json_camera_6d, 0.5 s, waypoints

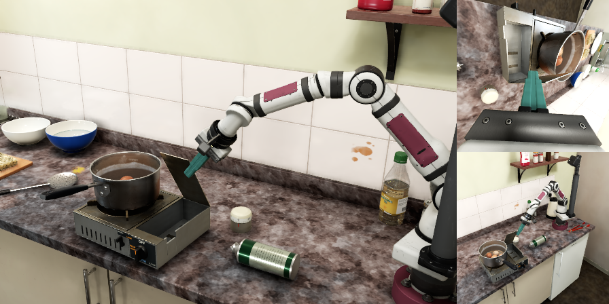R -99 51 1270, -54 59 60, -66 -74 15, 0. Camera 774, 2 -92 -39
{"arm": {"position": [-0.099, 0.051, 1.270], "rotation": [-0.532, 0.315, -0.786, -0.656, -0.740, 0.148], "gripper": 0.000}}

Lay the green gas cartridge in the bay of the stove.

{"arm": {"position": [-0.048, -0.011, 1.341], "rotation": [-0.533, 0.318, -0.784, -0.655, -0.741, 0.145], "gripper": 0.000}}
